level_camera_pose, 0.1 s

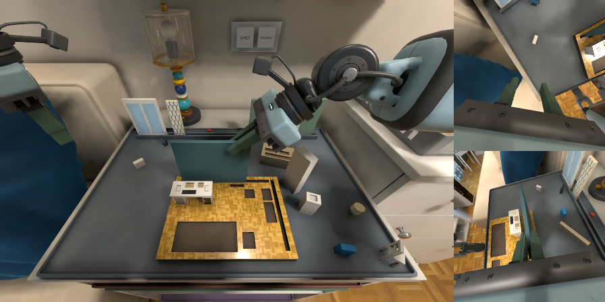R 15 236 250, -72 69 0, 0 0 100, 7. L -323 196 250, 1 100 1, 74 0 -68, 45. Base. Head 0 45. Camera 392, 0 71 71, 100 0 0
R504559313428569500500500600007 L419549313501600501574500432045 B500500500 E500500

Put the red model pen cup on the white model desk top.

R504559313428569500500500600018 L419549312
